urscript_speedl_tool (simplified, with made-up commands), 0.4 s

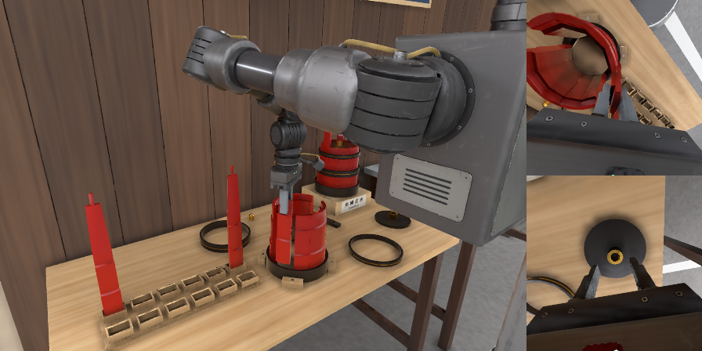R 523 555 1177, 0 100 -1, 84 0 55, 54. L 63 397 823, 0 100 0, -45 0 -89, 16. Base. Camera 631, 0 35 94, 100 0 0

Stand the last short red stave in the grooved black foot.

right: speedl(in_tool([0.000, 0.000, 0.000, 0.00, 0.00, 0.00]), a=5)
right: rq_move(130)
left: speedl(in_tool([0.009, -0.013, 0.000, 0.00, 0.01, 0.01]), a=5)
left: rq_move(234)
set_base([0.000, 0.000, 0.000])
